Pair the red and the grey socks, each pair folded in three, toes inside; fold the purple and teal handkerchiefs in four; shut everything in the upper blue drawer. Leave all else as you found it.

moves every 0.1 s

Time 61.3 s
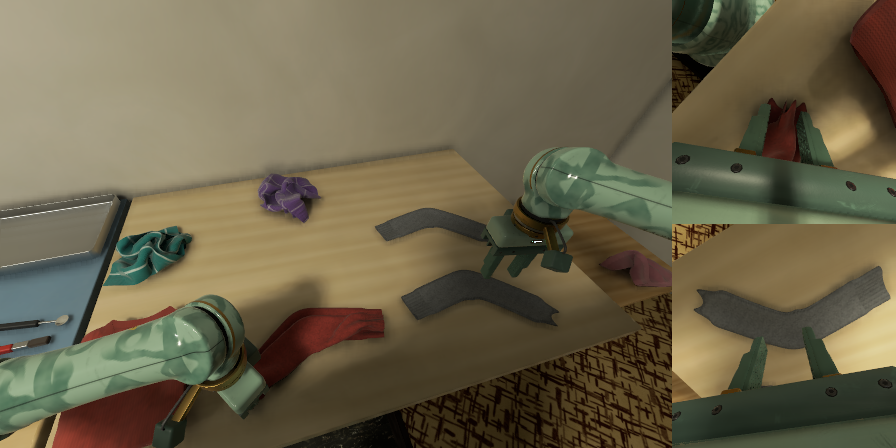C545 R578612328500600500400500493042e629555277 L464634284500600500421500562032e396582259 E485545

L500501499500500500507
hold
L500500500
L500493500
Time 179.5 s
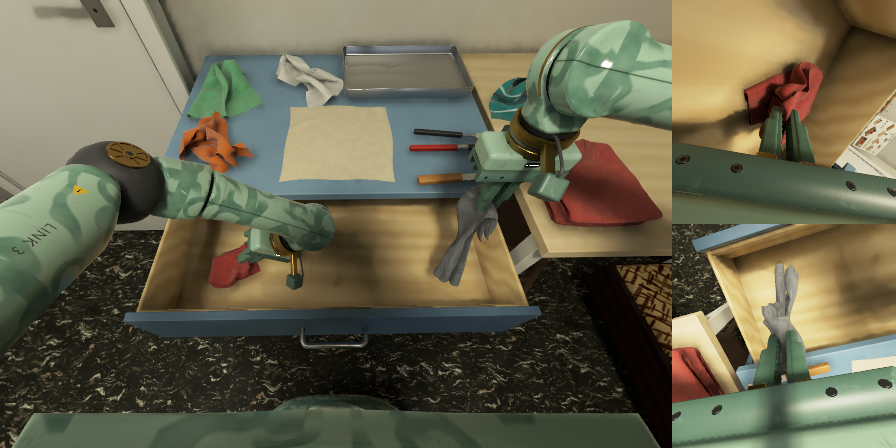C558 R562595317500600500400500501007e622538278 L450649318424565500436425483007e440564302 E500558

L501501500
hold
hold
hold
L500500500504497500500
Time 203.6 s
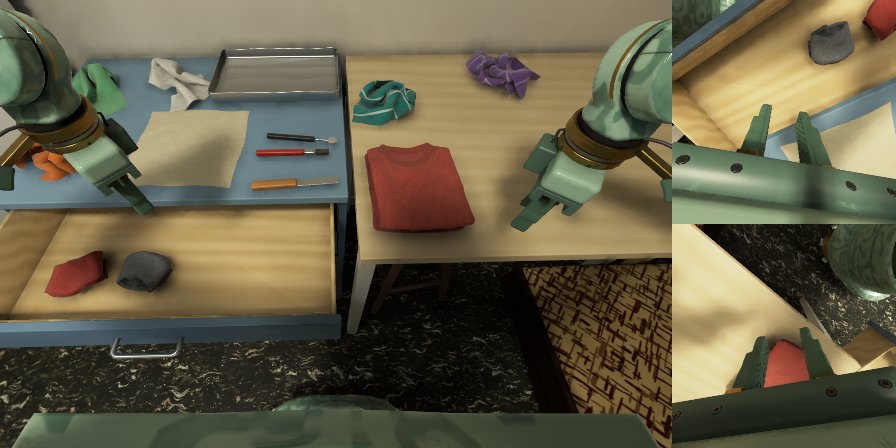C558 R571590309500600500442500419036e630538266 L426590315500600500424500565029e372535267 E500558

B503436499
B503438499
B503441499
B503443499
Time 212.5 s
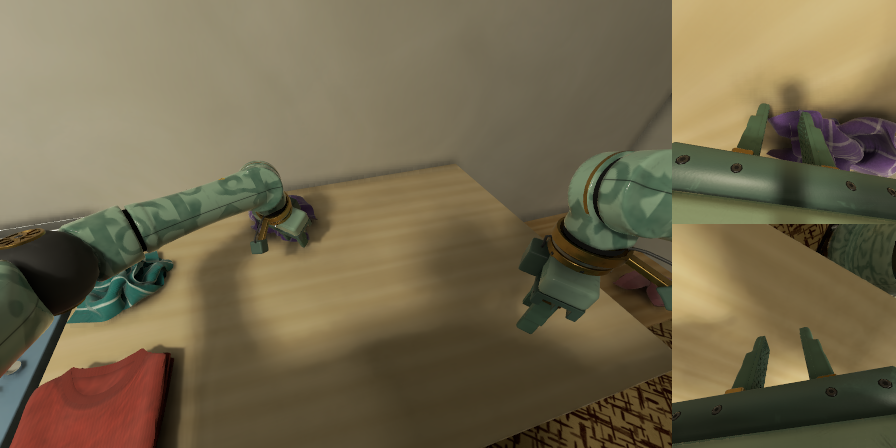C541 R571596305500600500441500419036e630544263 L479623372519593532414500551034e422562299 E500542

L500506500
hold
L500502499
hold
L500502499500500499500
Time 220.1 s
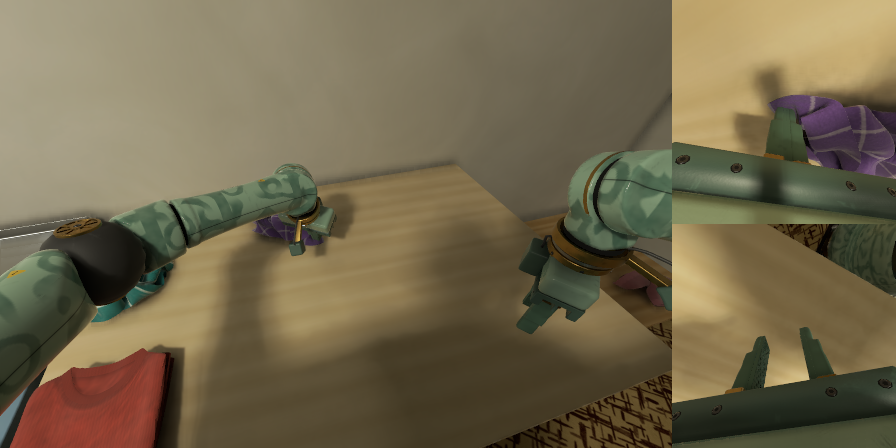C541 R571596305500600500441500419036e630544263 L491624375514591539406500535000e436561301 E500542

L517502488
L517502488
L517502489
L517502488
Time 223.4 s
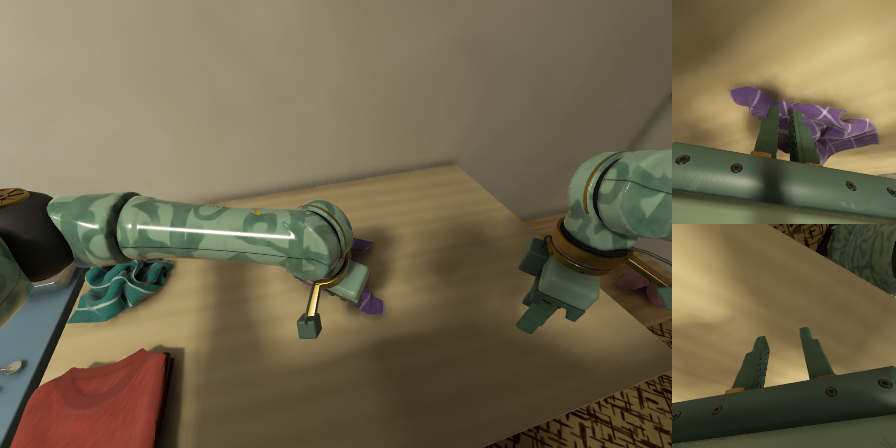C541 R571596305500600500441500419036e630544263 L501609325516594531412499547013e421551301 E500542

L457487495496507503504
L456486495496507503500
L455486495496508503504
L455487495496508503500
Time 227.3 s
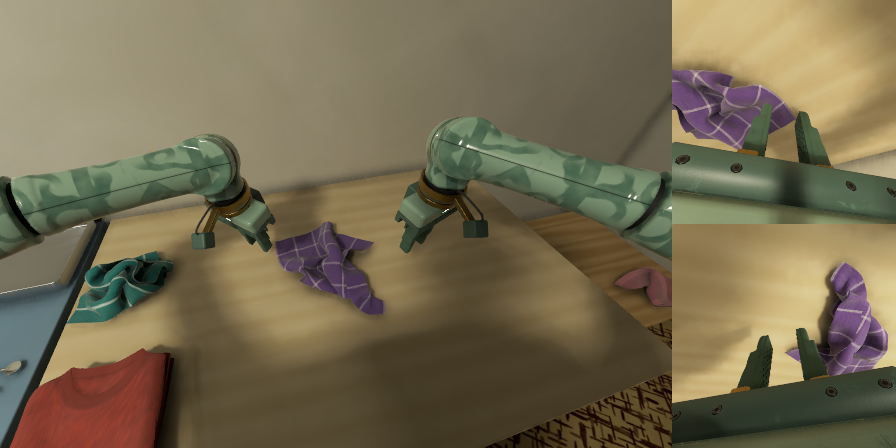C541 R537600347490598515419500441029e598550293 L464607353513597522415499552028e403549294 E500542

R477507526504506503500 L512509525502494498500
R480511522504505502500 L511508524503494498500
R482513519504504502500 L510508522503495499500
R482513518504504502500 L510507520502496499500
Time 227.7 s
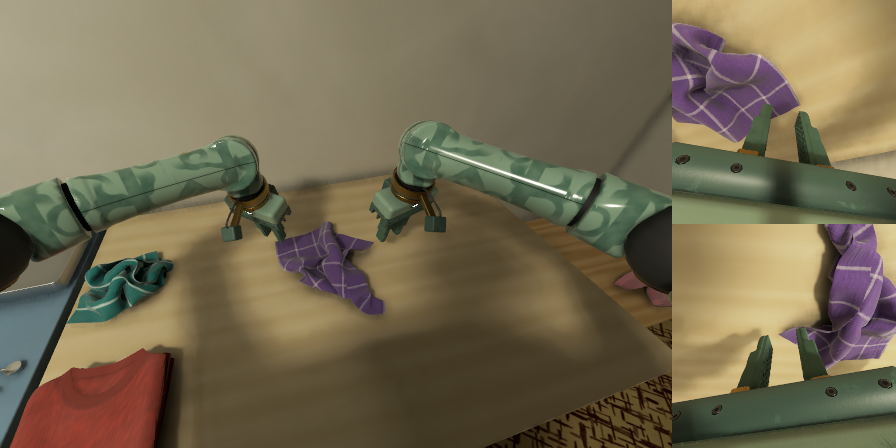C541 R528605358488597520415500447029e588553298 L469611364513596526411500545028e412553298 E500542

R481514518504504502500 L509506518502496499500
R481513519504504502500 L507505515502496500500
R482513519504504502500 L504502508
R483513517504504502500 L501500503
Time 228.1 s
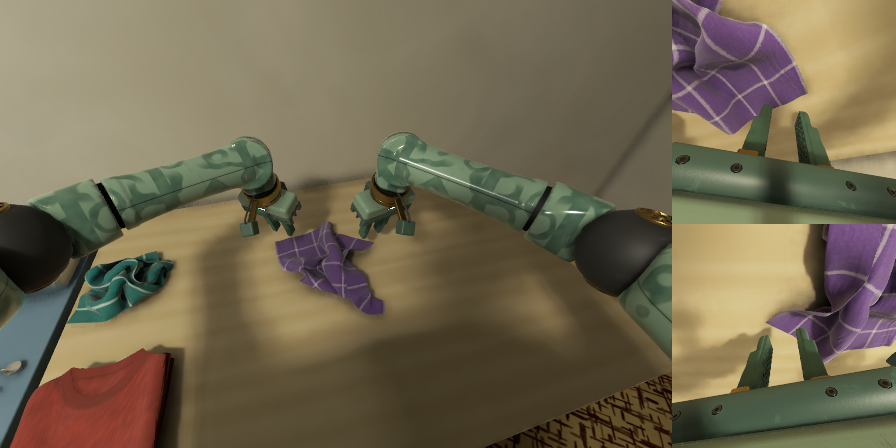C541 R520611366487596525412500453029e577557300 L472613370512595528408500540028e419554300 E500542

R489507510
hold
R501499501
R501500500 L500499499
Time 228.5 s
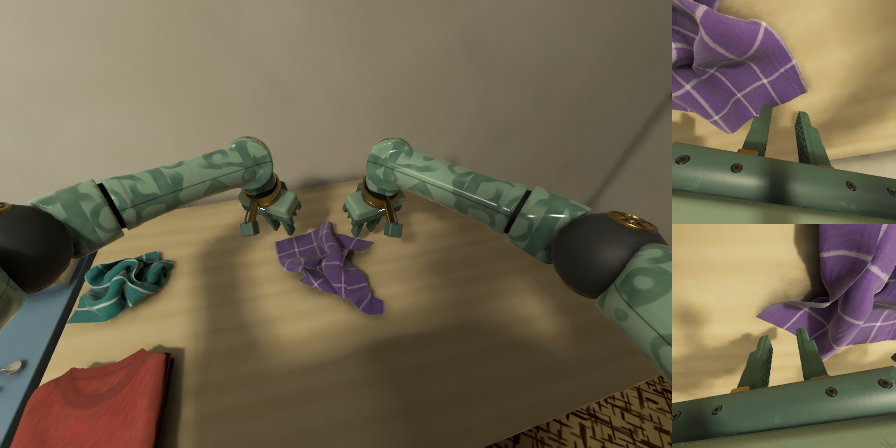C541 R517613369486595527411500454029e573558300 L472613371512595528409500540028e419554300 E500542

hold
hold
R499508502 L501508499
R498517504 L502517499
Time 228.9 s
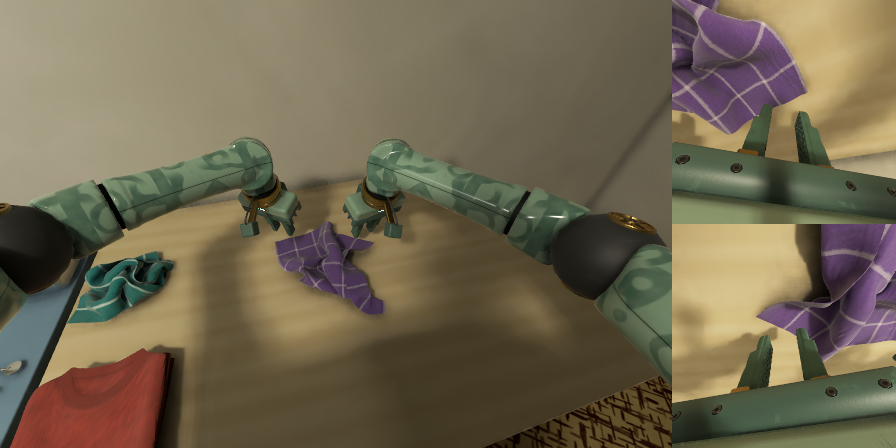C541 R517615370486595528411500454029e572559300 L472615371512595528409500540028e419555300 E500542

R498521505 L502522499
R498519505 L501520499
R499514501 L501513499
R500507499 L501507499
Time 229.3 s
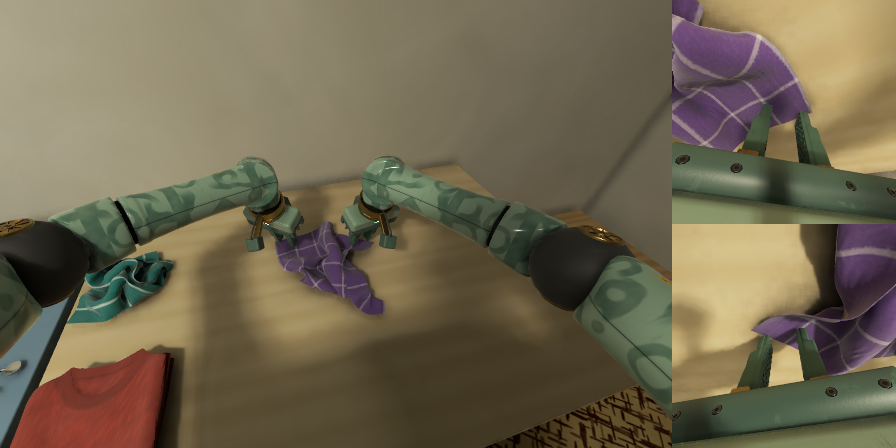C541 R516623371486595527411500454029e568563300 L473623370512595528409500540028e421560299 E500542

R501504498 L501504499
R501504498 L500504499
hold
R500502499500500500497 L500502499500500500497
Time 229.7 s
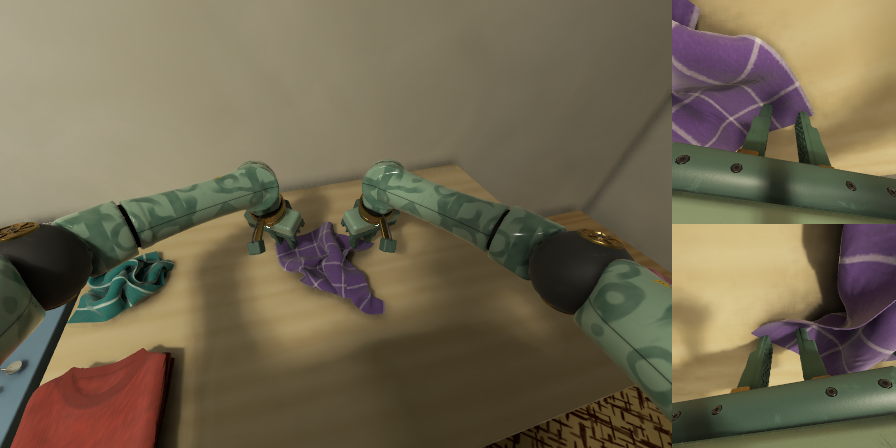C541 R516624371486595528411500454029e569564300 L473625370512595528409500540028e422560299 E500542

L500502500500500500496
hold
L500502500500500500503
hold
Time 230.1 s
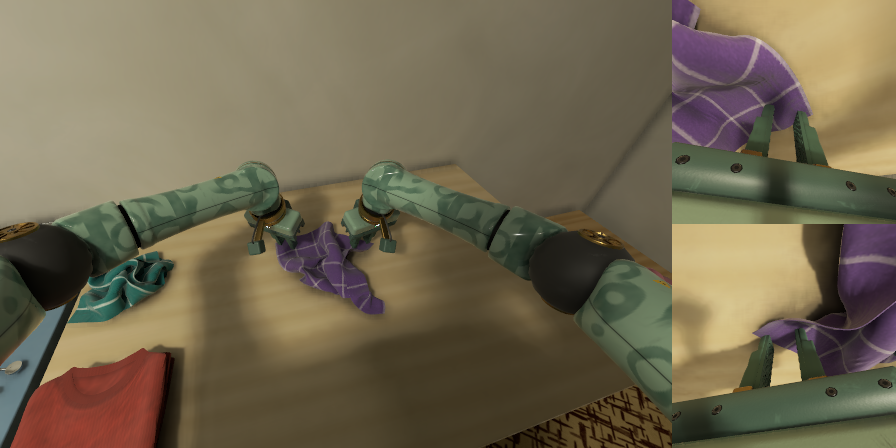C541 R516624371486595528411500454026e569564300 L473625370512595528409500540025e422560299 E500542

hold
hold
R500502499500500500497 L500502499500500500496
hold
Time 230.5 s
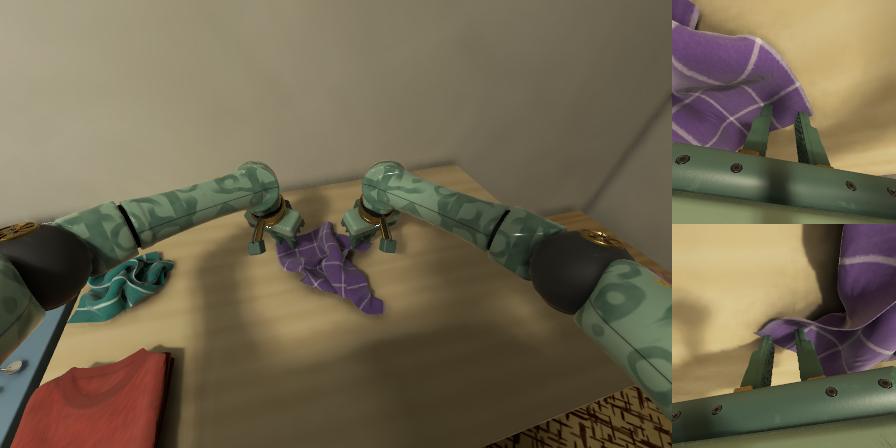C541 R516624371486595528411501454023e569564300 L473624370512595529409500540027e421560299 E500542

L499502500500500500495
hold
R500502499499500500495 L500502500499500500497
hold
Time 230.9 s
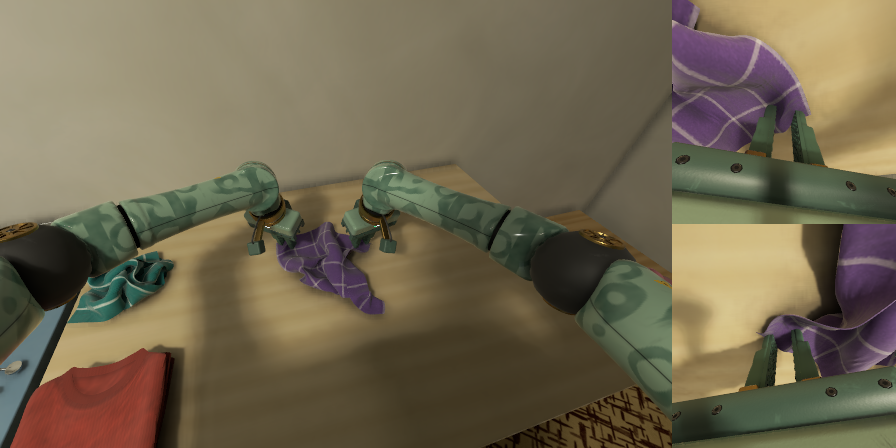C541 R516624371486595528411500455018e569564300 L473624371512595528409500540019e422560299 E500542

L500502499
hold
R500502499500500500497 L500502499500500500495
R500502499500500500497
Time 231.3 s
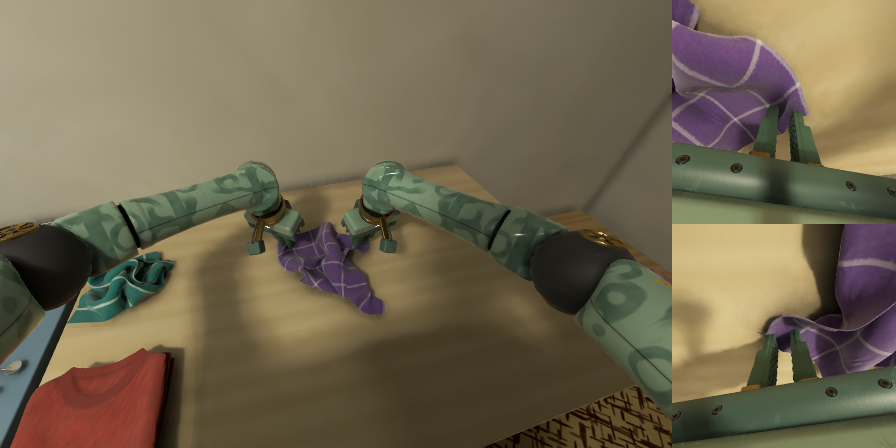C541 R516624371486595528411501455016e569564300 L473624370512595528409500540014e421560299 E500542

hold
hold
R500502500499500500495 L500502500500500500497
hold
R499502499
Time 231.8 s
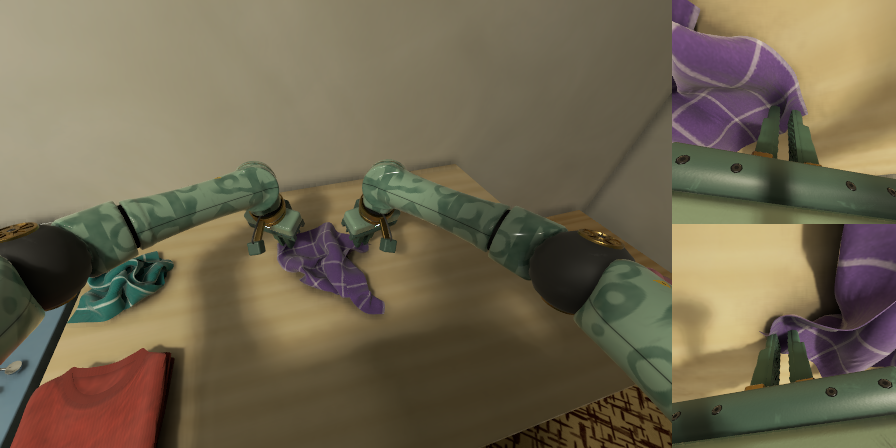C541 R516624371486595528411500455011e569564300 L473624370512595529409500540012e421560299 E500542

hold
R500502500500500500497 L500502499499500500497
R500502500500500500506
L500502500500500500500
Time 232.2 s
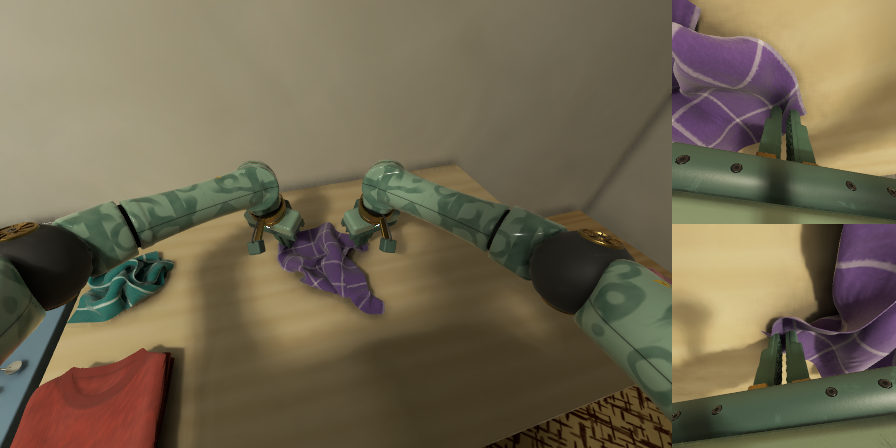C541 R516624371486595528411500455007e569564300 L473624370512595528409500540007e422560299 E500542

hold
R500502499500499500497 L500502499500500500497
hold
R500502500500500500507 L500502500500500500505
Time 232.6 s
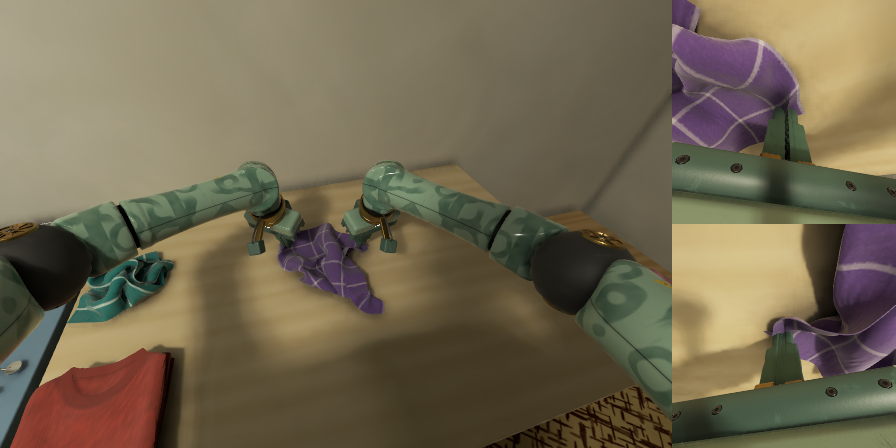C541 R516624371486595528411500454000e569564300 L473624370512595529409500540002e421560299 E500542

hold
hold
hold
R500502499499500500495 L500502499499500500495
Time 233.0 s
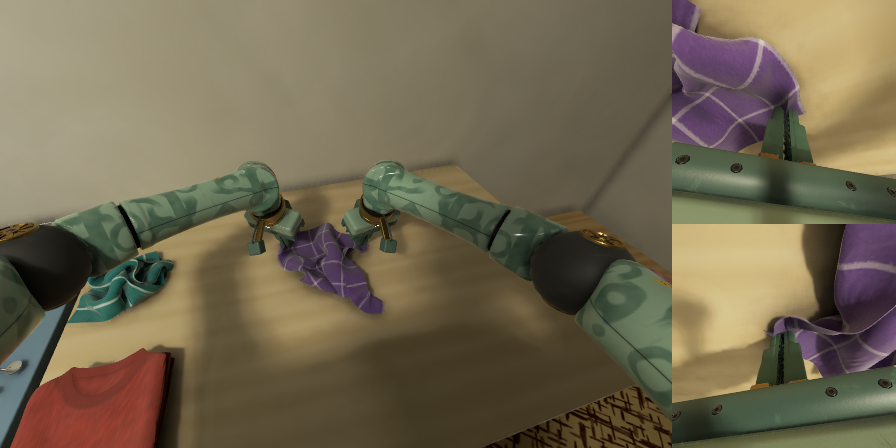C541 R516624371486595528411500454001e569564300 L473624370512595529409500540004e421560299 E500542

hold
L500502500500500500500
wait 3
R499499500500500500510
R499496501500500500507
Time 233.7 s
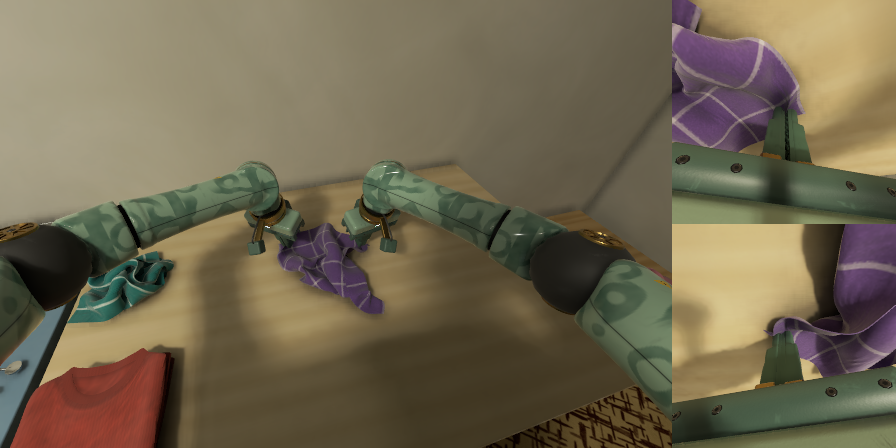C541 R516624371486595528411500455009e569564300 L473624370512595528408500540002e421560299 E500542

R499493502
R500492501500500500514
R501491499
R502489498500500500513
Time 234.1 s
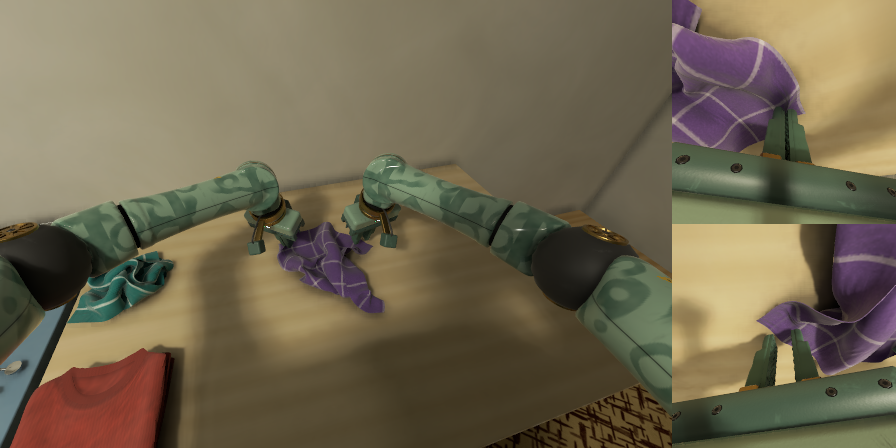C541 R516621371486595528411500455018e569562300 L473624370513595528409500540002e421560299 E500542

R501488497
R501489497
R502494498
hold
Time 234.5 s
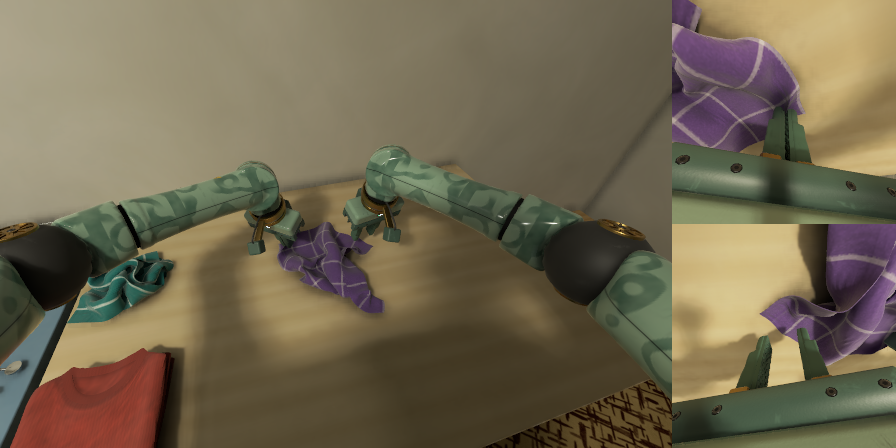C541 R517617370486595528411500455030e572561300 L473624370513595528409500540002e421560299 E500542

hold
hold
hold
R499502501500506500500
R498504501499513500500
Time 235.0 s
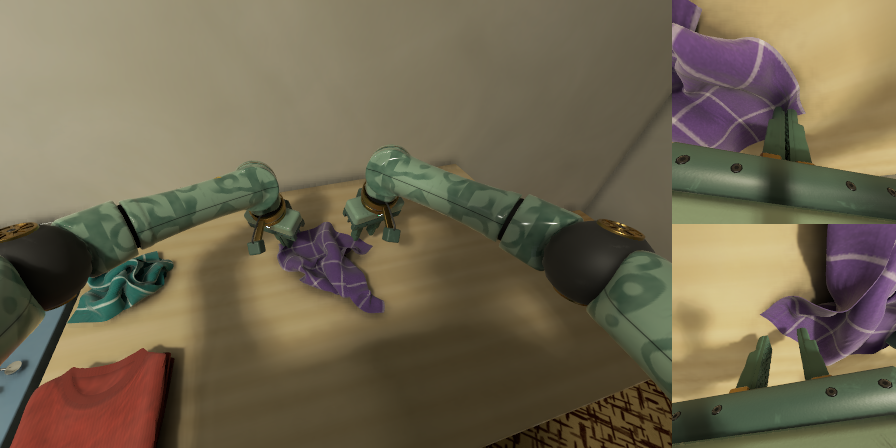C541 R517617370487595528409500458030e571561300 L473624370512595528408500540002e421560299 E500542

R497504501499515500500
R498504502499515499500
R498504502499515499500
R498504501499515500497
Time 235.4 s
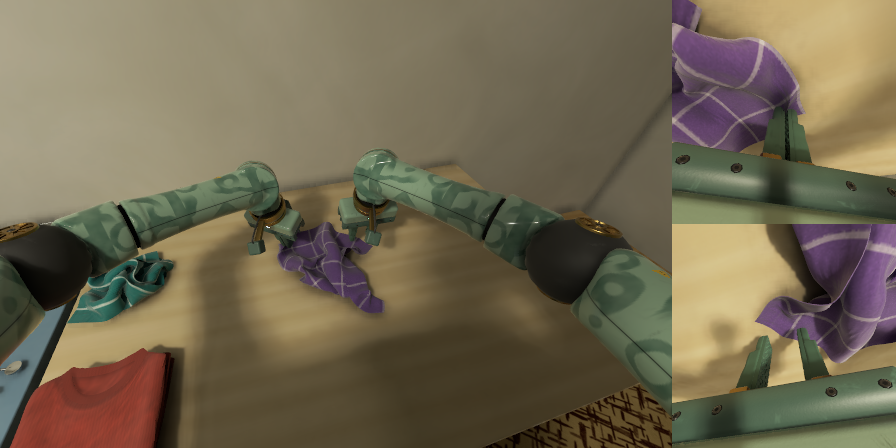C541 R516619371494596529402500480030e566561301 L473624370512595528408500540002e421560299 E500542

R498504501500515500497
R499505501500515500500
R498504501499514500500
R498504500499513500500
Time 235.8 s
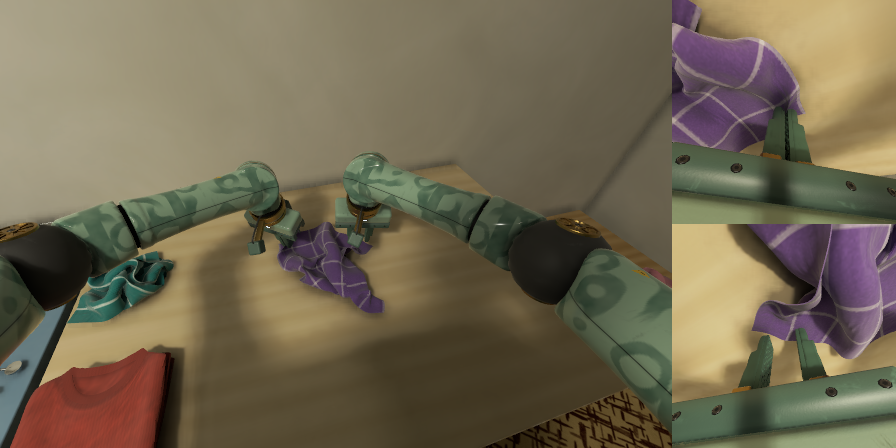C541 R515621372500596528400500503027e561561301 L473624370512595528408500540002e421560299 E500542

R498505499500509499500
R499506498
R499507497500500500500
R500506497e503500500
